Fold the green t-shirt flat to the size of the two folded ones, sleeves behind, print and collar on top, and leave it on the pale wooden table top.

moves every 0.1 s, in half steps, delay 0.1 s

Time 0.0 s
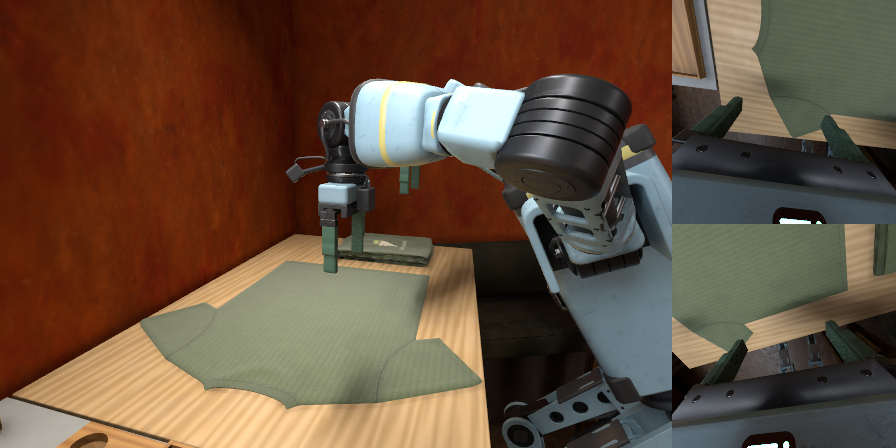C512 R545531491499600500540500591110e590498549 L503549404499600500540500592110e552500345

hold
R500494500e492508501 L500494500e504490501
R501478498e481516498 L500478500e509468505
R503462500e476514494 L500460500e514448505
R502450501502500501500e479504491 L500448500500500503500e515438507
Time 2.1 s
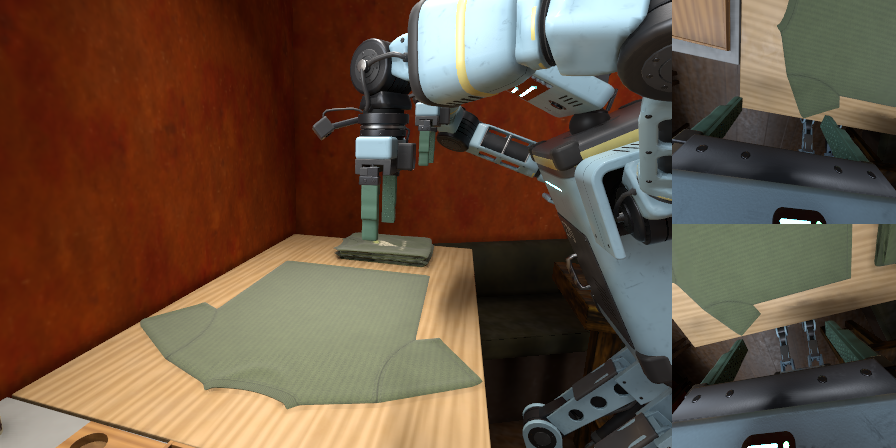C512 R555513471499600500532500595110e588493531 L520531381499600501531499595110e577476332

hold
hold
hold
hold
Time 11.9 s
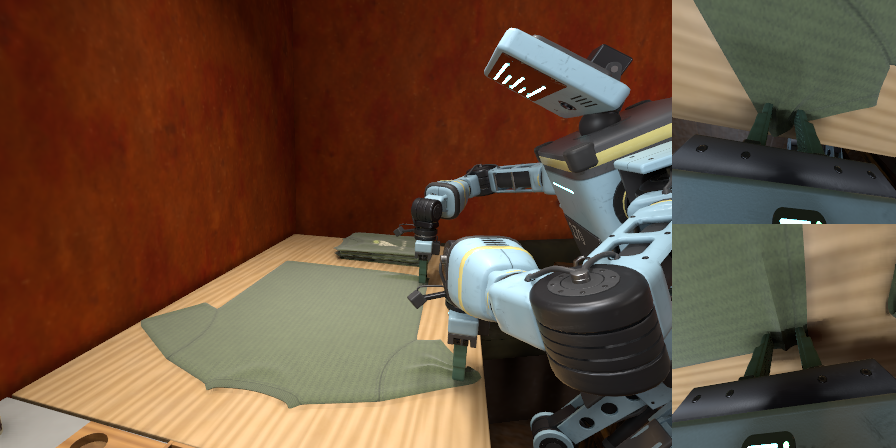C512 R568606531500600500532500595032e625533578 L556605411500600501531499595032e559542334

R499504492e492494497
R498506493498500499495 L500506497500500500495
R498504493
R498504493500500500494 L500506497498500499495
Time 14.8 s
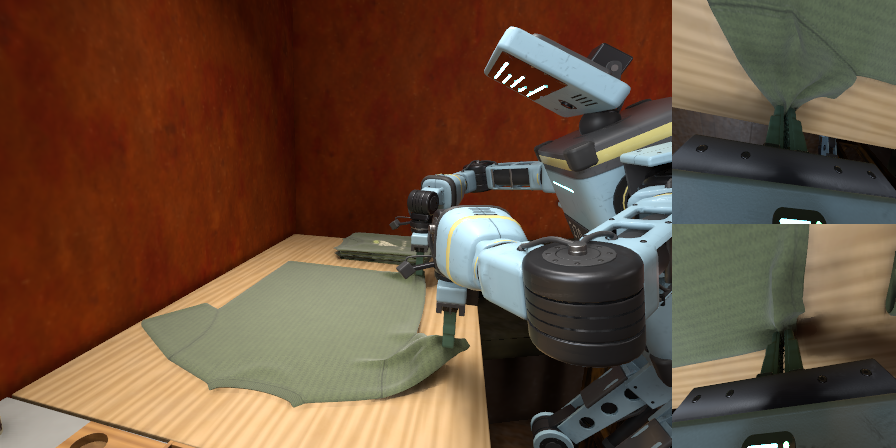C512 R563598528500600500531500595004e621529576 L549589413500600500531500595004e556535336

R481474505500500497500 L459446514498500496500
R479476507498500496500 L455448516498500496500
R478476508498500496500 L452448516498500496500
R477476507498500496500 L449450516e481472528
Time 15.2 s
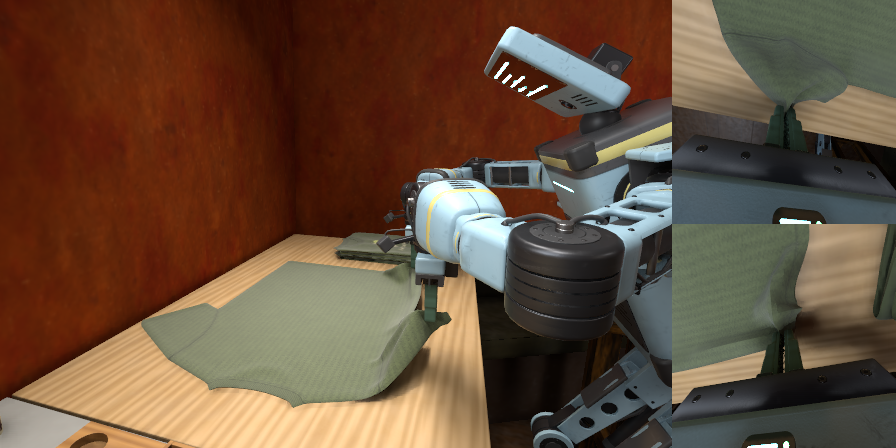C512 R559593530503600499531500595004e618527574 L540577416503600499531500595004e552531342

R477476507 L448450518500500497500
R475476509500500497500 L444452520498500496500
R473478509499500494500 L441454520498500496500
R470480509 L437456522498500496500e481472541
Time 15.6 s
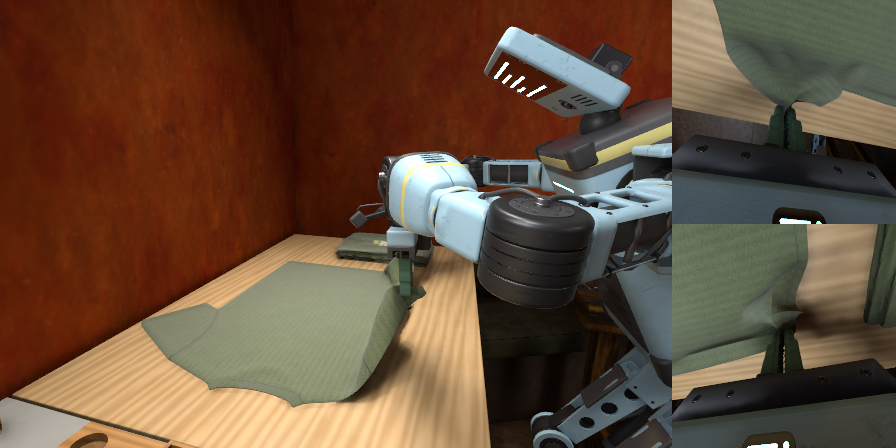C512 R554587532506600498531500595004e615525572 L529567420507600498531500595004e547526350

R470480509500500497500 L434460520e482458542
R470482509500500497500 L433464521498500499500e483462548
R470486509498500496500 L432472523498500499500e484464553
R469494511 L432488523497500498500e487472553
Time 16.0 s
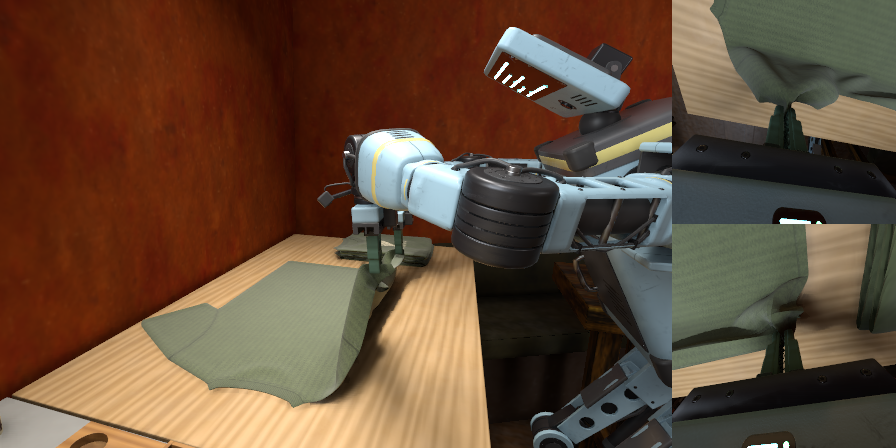C512 R547583534509600497531500595004e610524569 L515558424509600497531500595004e543517360

R470502509500500497500e476496482 L433502521498500499500e488484554
R473506509500500497500 L442514519500500497500e488498554
R475504509500500497500 L449518516
R482510506 L456524514498500499500
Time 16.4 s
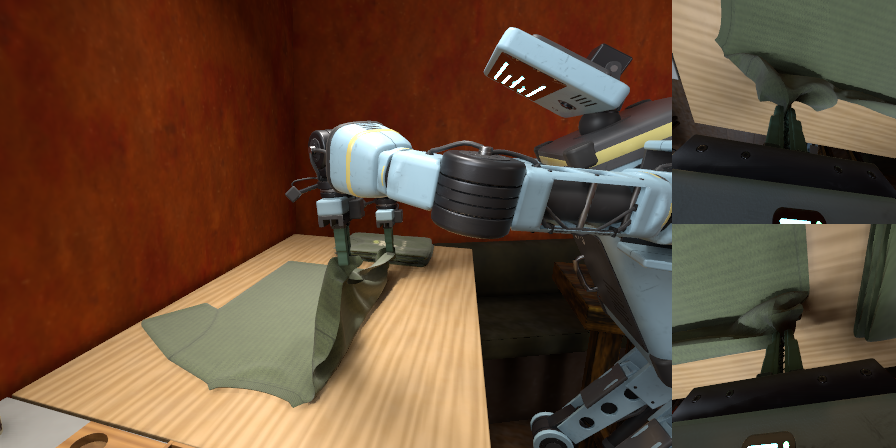C512 R541583536511599496531500595004e605523565 L501559429512599496531500595004e541516371

R484508505 L462522513
R486506505500500500500 L470516509
R490506503500500497500 L478514506500500500500
R494504501 L489508504
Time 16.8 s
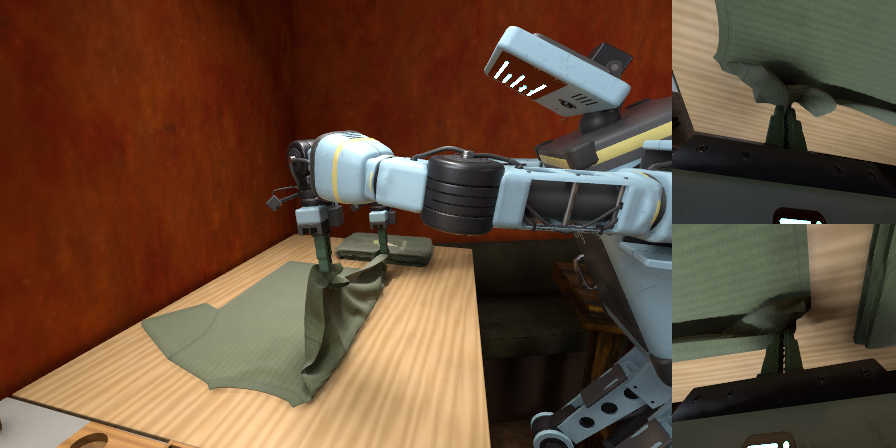C512 R538585537513599496531500595004e603524562 L493563431513599496531500595004e540517379

L496504502
hold
hold
hold
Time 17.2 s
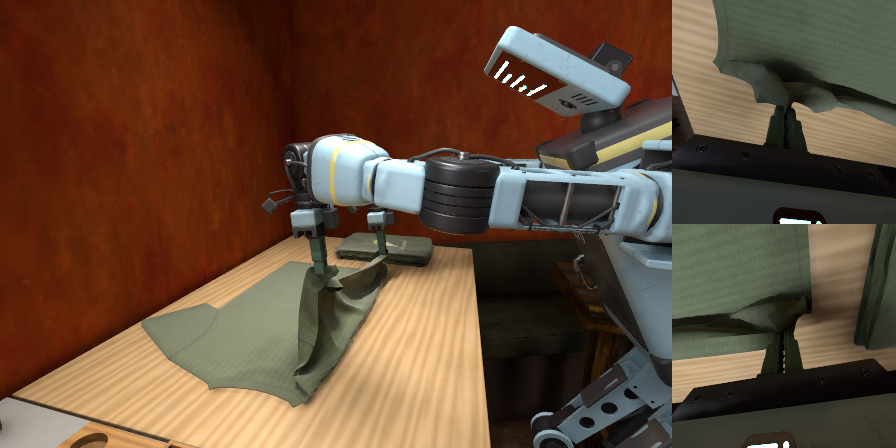C512 R537586537513599496531500595004e603525562 L492563431513599496531500595004e540518380

hold
hold
hold
hold
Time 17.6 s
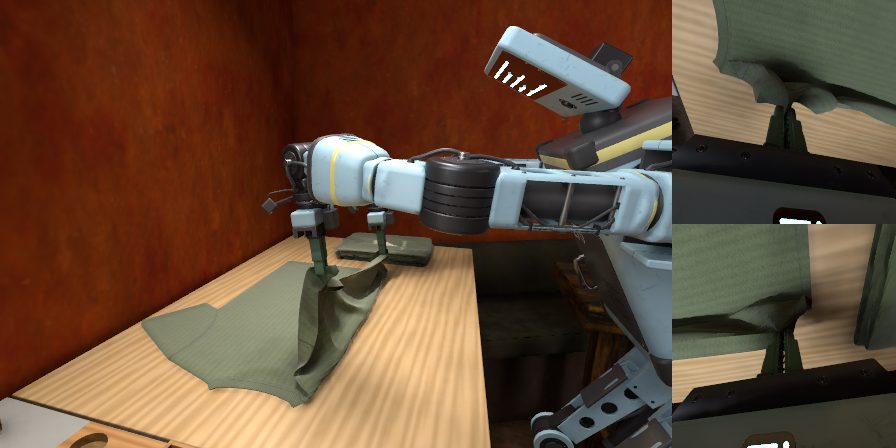C512 R537586537513599496531500595004e603525562 L492564431513599496531500595004e540518380

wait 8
R503500500 L502500501 B501500500
R504500498 L503500500 B502500500
R506500499 L507500498 B503500500
R507500498 L508500496 B504500500
R511500496 L511500496 B506500500
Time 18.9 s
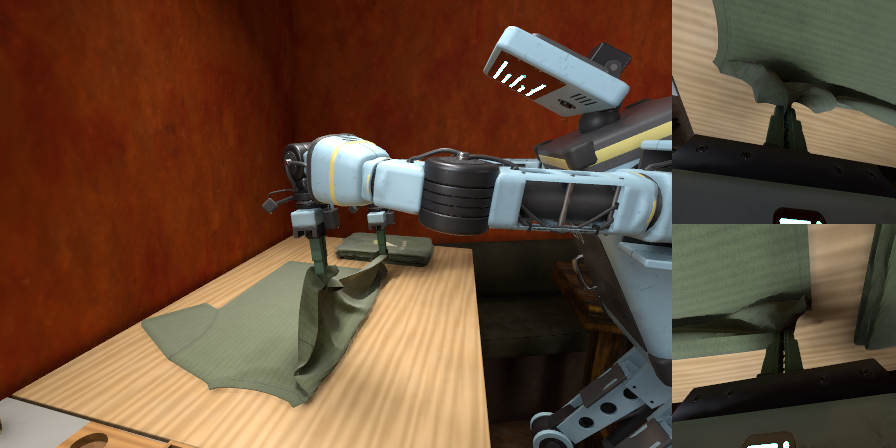C512 R537585537513599496531500595004e602525563 L493564431513599496531500595004e539518378

R512500494 L512500497 B507500500
R514500495 L512500497 B507500500
R515500497 L515500494 B508500500
R519500495 L518500494 B509500500
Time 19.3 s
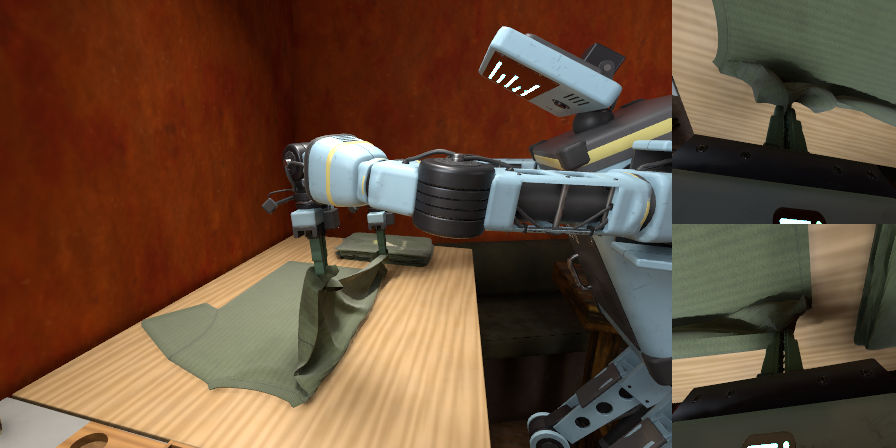C512 R537585537513599496531500595004e601525566 L492564431513599496531500595004e536518376

R518500494 L519500495 B510500500
R521500493 L521500493 B511500500
R523500493 L522500492 B512500500
R523500493 L525500491e503496477 B513500500
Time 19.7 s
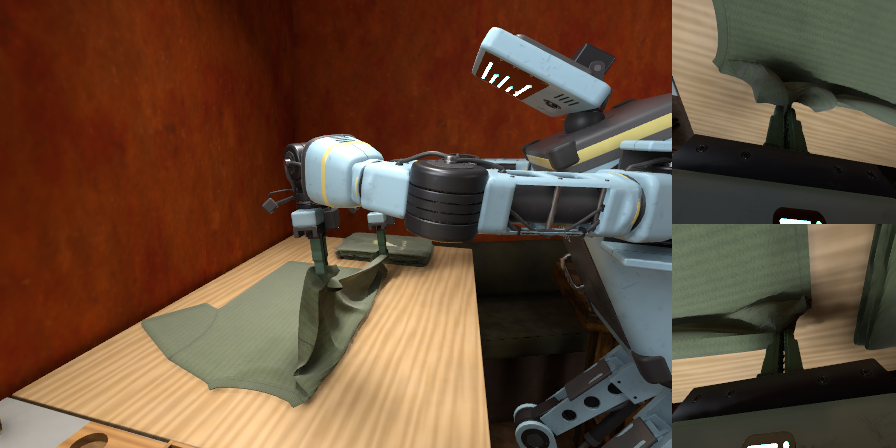C512 R537585537513599496531500595004e600525570 L493563431513599496531500595004e532519373

R525500491 L525500491e505494474 B514500500
R526500492 L526500490 B514500500
R527500491 L527498491 B514500500
R530500491e516494512 L530500491 B515500500
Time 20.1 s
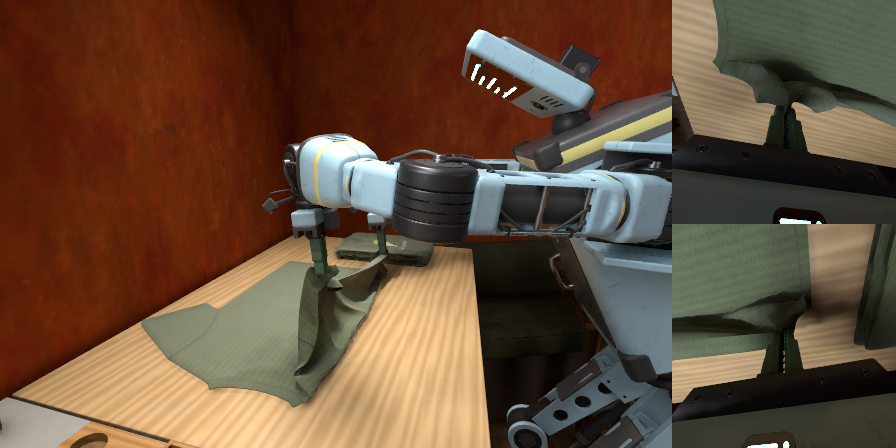C512 R537585537513599496531500595004e597525575 L492564431513599496531500595004e528518369

R530500491 L530500491 B516500500
R530500491 L530500491 B517500501
R531502489 L530500491 B517500501
R533500490 L531500489 B517500500
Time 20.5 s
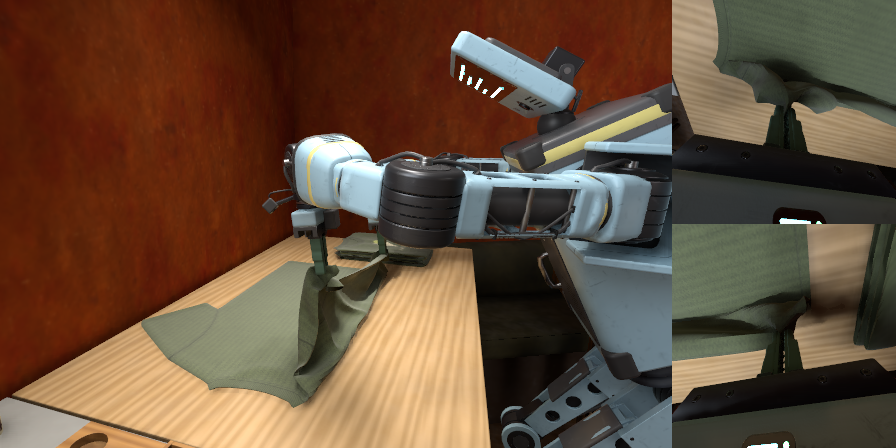C512 R537585537513599496531500595004e594525580 L492563431513599496531500595004e522519366

R533500490 L534500489 B517500500
R533500490 L534500489 B517500500
R533500490 L531500489 B517500500
R533500490 L531500489 B517500500
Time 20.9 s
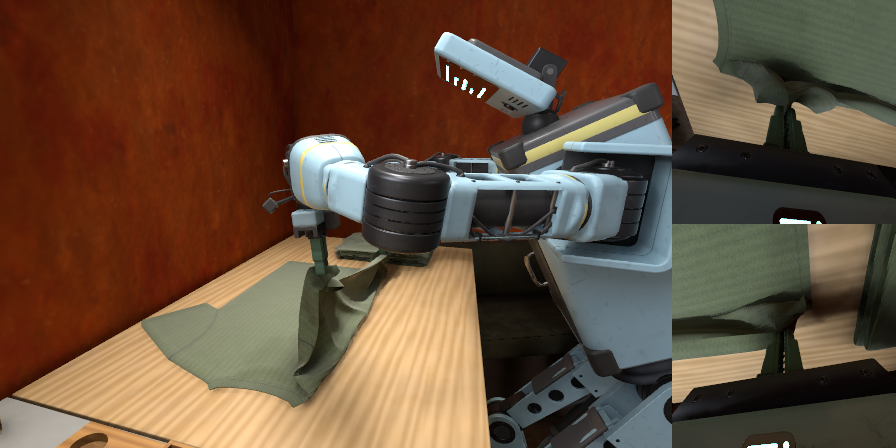C512 R537585537513599496531500595004e591525584 L493564431513599496531500595004e517520364

R533500490 L533498490 B517500500
R533500490 L533498490 B517500500
R533500490e517494508 L531500489e508494481 B517500500
R531500489 L531500489 B517500500
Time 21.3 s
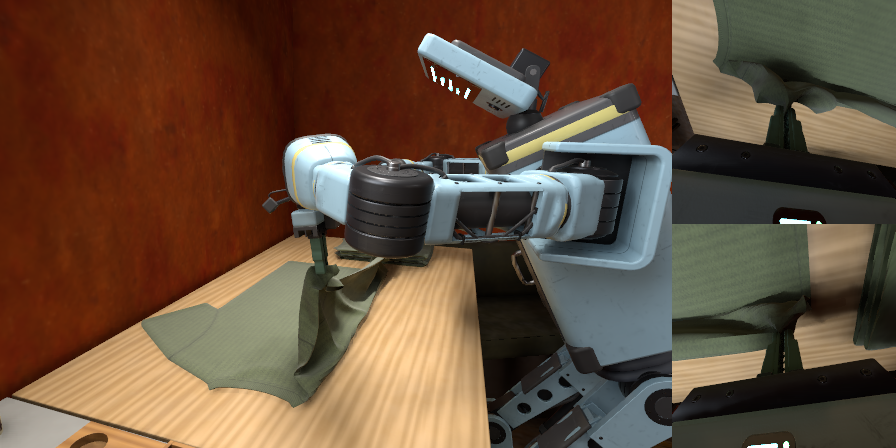C512 R537586537513599496531500595004e588525589 L493563431513599496531500595004e512519362

R530500491 L531498489 B516500500
R530502491 L531500489 B516500500
R530500491 L530500491 B516500500
R529500489 L527500491 B515500500
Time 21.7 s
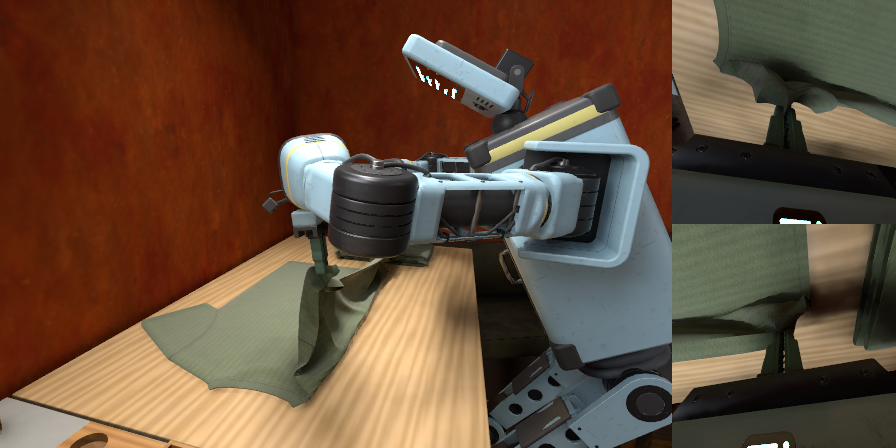C512 R537586537513599496531500595004e584525592 L493563431513599496531500595004e507519360

R527500491 L525500491 B514500500
R527498491 L526500492 B514500501
R526500492 L526500492 B513500501
R522500494 L523500493 B512500500
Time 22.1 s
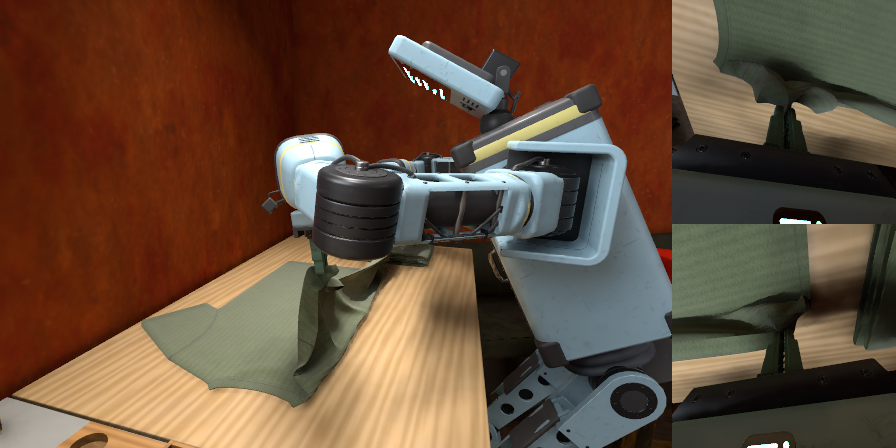C512 R537585536513599496531500595004e581525595 L493564431513599496531500595004e503520359

R521500493 L522500492 B511500500
R521500493 L521498493 B511500500
R518500494 L518498494 B510500500
R516500495 L515500494 B509500500
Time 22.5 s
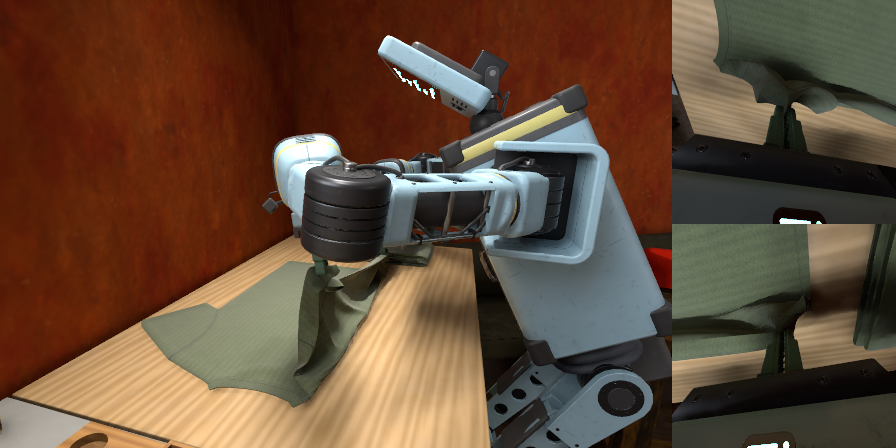C512 R537585537513599496531500595004e578525598 L493563431513599496531500595004e500520358

R515500497 L514500495 B508500500
R514500495 L514500495 B506500500
R511500496 L512500497 B505500500
R510500497 L510500497 B505500500
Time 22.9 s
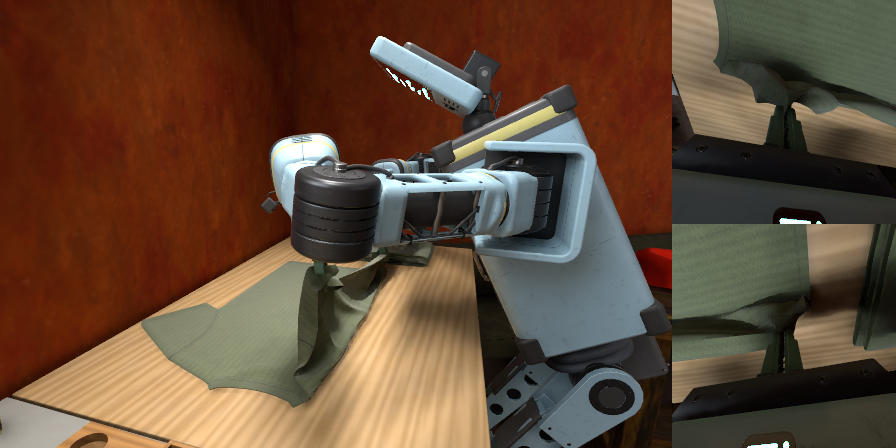C512 R537586537513599496531500595004e577525599 L492564431513599496531500595004e498520358

R507500498 L507498498 B504500500
L504500498
R503500500 B501500500
hold
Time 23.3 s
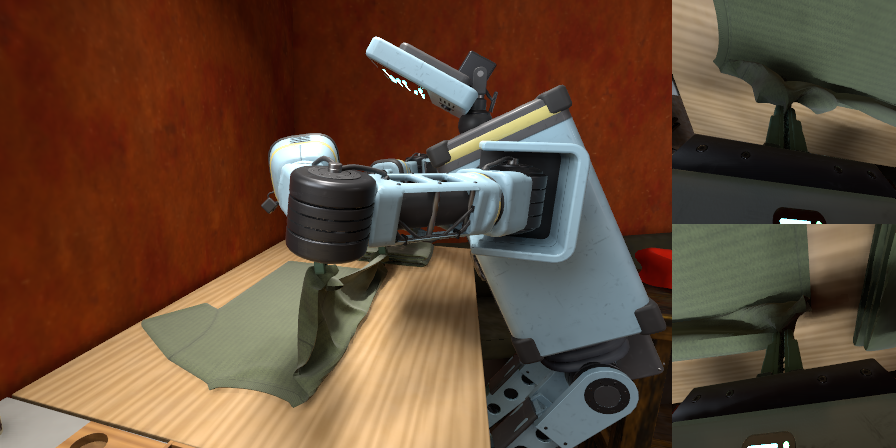C512 R537586537513599496531500595004e576525600 L492564431513599496531500595004e497520358

hold
hold
hold
hold
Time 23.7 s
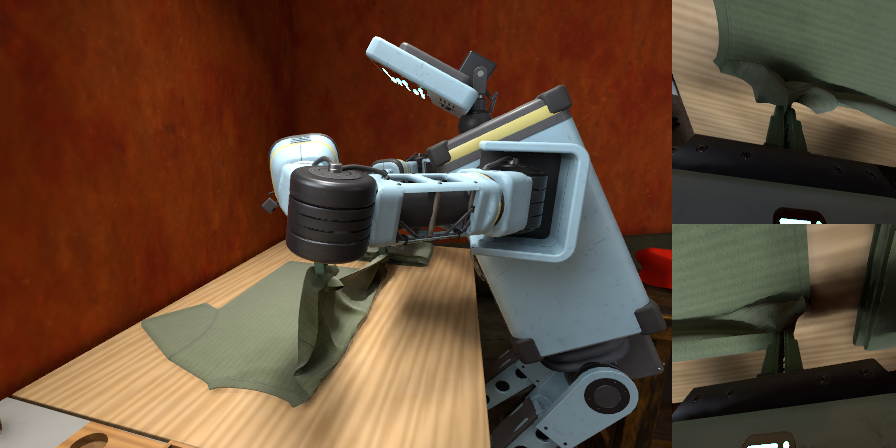C512 R537586537513599496531500595004e576526600 L492564431513599496531500595004e497520358

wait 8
R499502502500500497500 L496506502500500497500
R496506502499500494500 L489514504498500493500
R493508502496500492500 L482522506496500492500
R492510504496500489500 L479528507495502491500
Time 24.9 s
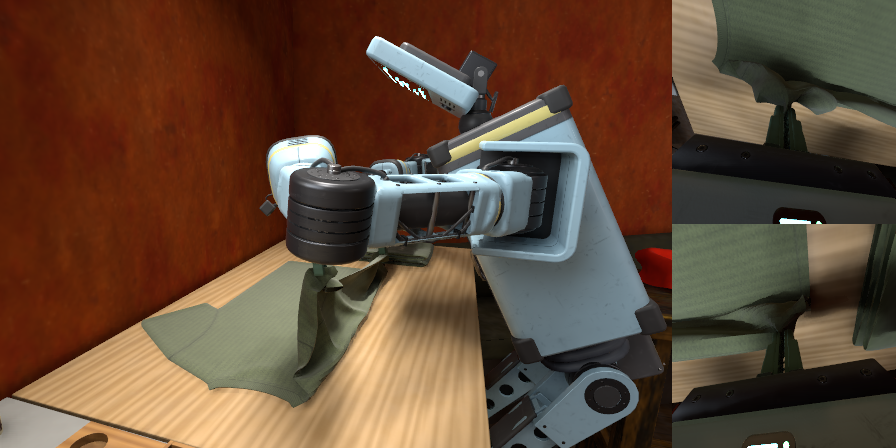C512 R537586537516599495531500595004e575526599 L491565432516599495531500595004e496521360

R492512504496500489500 L478532508496500489500
R492514504497500488500 L474534510497500488500
R492514504495500486500 L473538509495500486500
R491516505495500484500 L473540509494500485500
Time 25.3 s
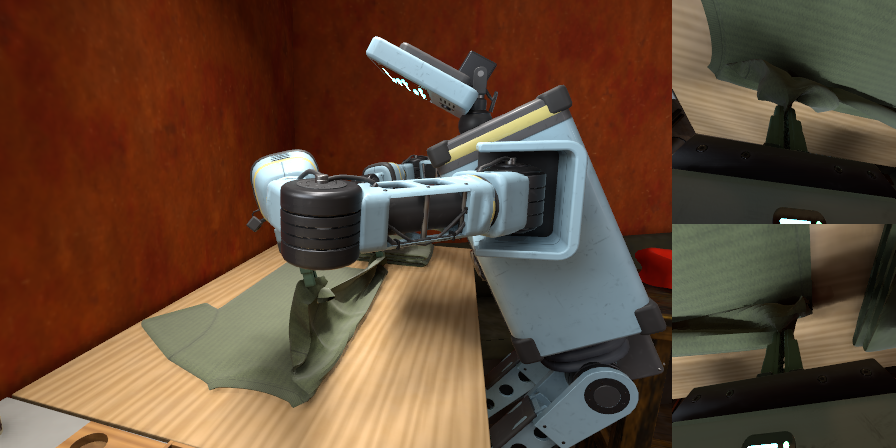C512 R535589538525597492531500595004e572528598 L486572434525596492531500595004e493525365

R491518505495500484500 L473542509495500484500
R491516505494500485500 L473542512495500484500
R491516505494500485500 L474542510494500485500
R492518504495500484500 L475540509494500485500
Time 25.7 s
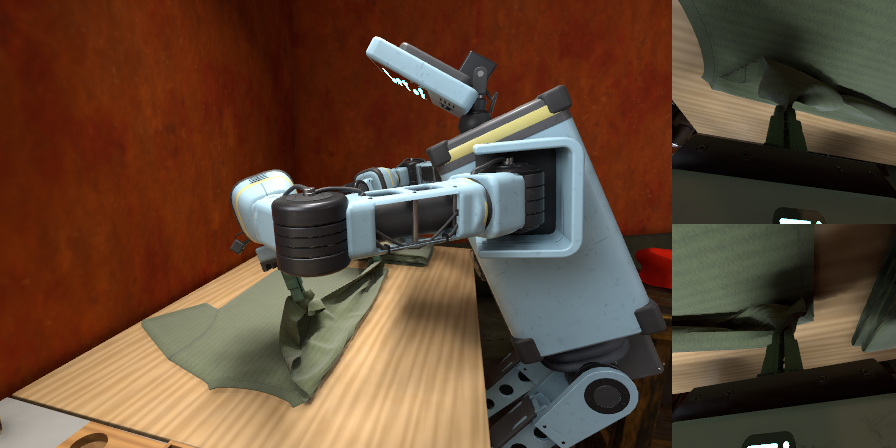C512 R533592539536592488531500595004e569531596 L480581436537592488531500595004e490530373

R492518504497500485500 L477538507495500486500
R494516505495500486500 L479536507494500488500
R495514504494500488500 L482534506496500489500
R495512504496500489500 L485530506497500490500e494510531
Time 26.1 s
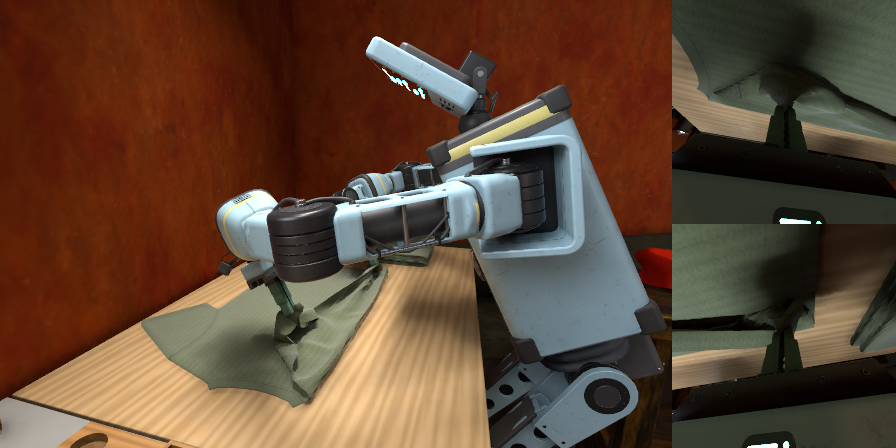C512 R531596540546587484531500595004e565534594 L475589437547587485531500595004e488535380

R496510502497498490500 L489524504496500492500
R496508502 L490516503496500495500
R499506502500500497500
hold
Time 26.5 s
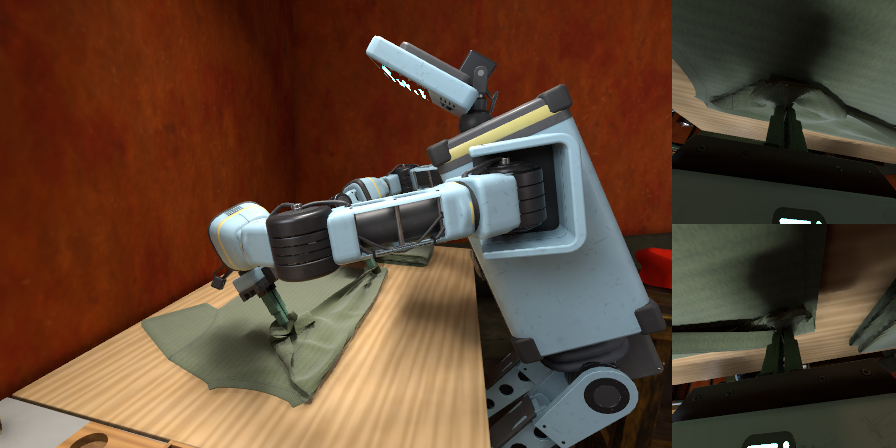C512 R530598540551584483531500595004e563535592 L473594438552584483531500595004e487536385

L500500500500500500500
hold
hold
hold
hold
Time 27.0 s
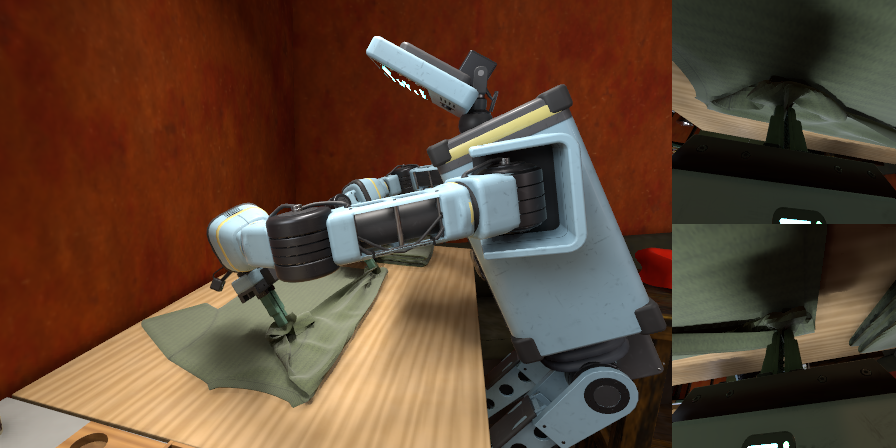C512 R530598540552584483531500595004e563535592 L473594438552584483531500595004e487536385

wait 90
L501498498
R501496498 L504492498
R504494498 L507484498502500501500
R507490498 L511474496502500504500e500476480
R508488496500500503500 L515468494502500504500e500464477
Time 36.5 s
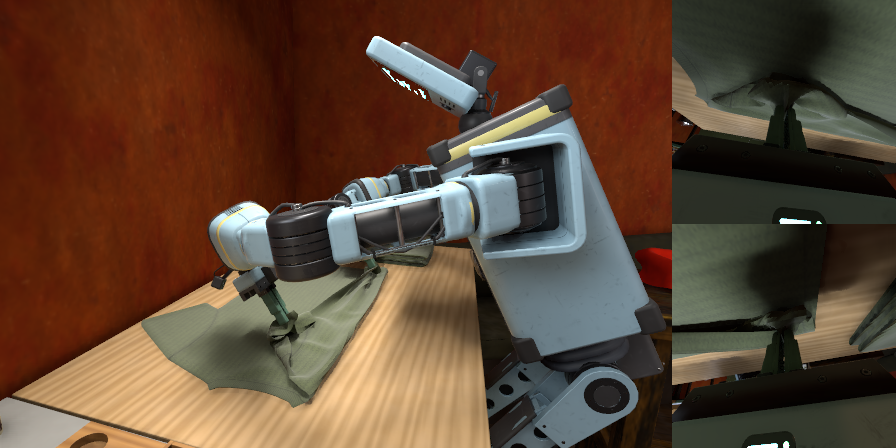C512 R531597540551584483531500595004e564534592 L474592438551584483531500595004e487534382

R508486496 L519464492502500504500e501468476
R511486496500500503500e506486505 L520462490502500504500e505476471
R512484494502500501500 L523460490502500504500
R512482494500500503500 L526456490501500506500
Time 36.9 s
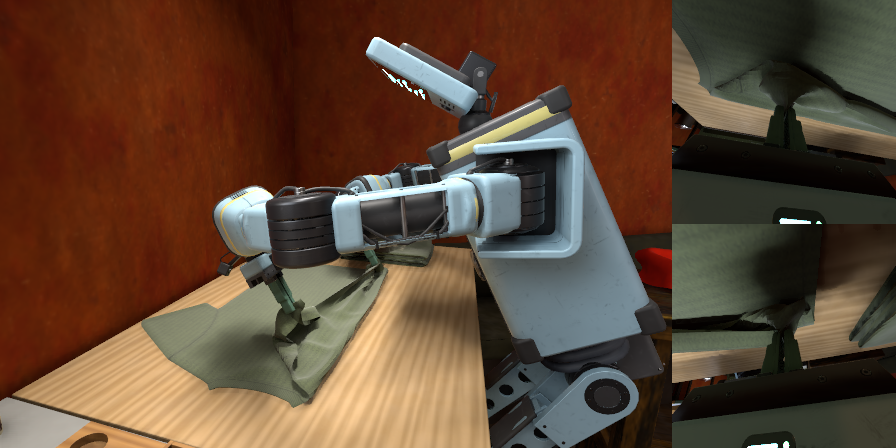C512 R533594539550585484531500595004e565532594 L478584436548587484531500595004e488528376

R516486495500500503500 L533456487501500506500
R518486494500500503500 L538454487501500506500
R522486492502500501500 L542458485
R522486492 L546462483
